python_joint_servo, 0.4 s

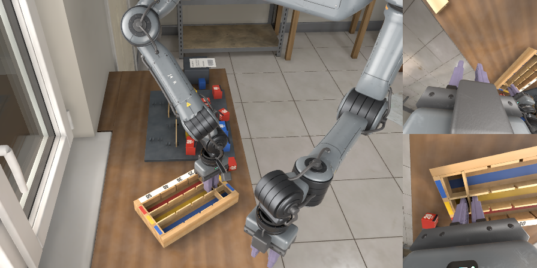R joints 52 14 -125 80 -41 -30 -101, 266 -83 37, 0 0 -100, 97 -24 0, 13. L joints 5 -2 1 91 -21 -97 20, 460 213 204, 0 0 -100, 0 -100 0, 30. Torso joints 623. Base. Camera 895 374 946, -59 -46 -66, -63 78 1
right.servo_j([0.909, 0.237, -2.173, 1.402, -0.708, -0.517, -1.764])
right.gripper.move(0.013)
left.servo_j([0.092, -0.040, 0.024, 1.596, -0.366, -1.694, 0.346])
left.gripper.move(0.030)
torso.move(0.623)
base.move(0.000, 0.000, 0.000)

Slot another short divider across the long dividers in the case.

right.servo_j([0.947, 0.269, -2.152, 1.494, -0.762, -0.544, -1.716])
left.servo_j([0.092, -0.040, 0.023, 1.595, -0.366, -1.693, 0.347])
